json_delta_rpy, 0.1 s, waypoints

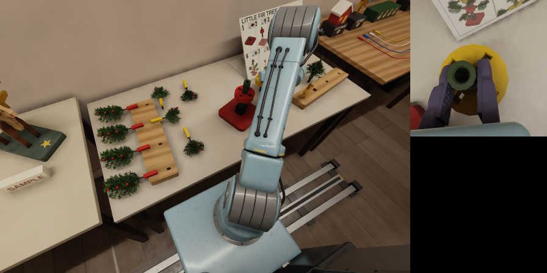R 536 -463 107, 77 -19 -60, -23 -97 1, 25. Base. Camera 3 152 698, 49 -25 -83, -46 -89 0

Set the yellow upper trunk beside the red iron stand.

{"arm": {"position": {"x": 0.0, "y": 0.0, "z": 30.0}, "rotation": {"roll": 0.4, "pitch": -0.2, "yaw": 0.0}, "grip": 0.00}}
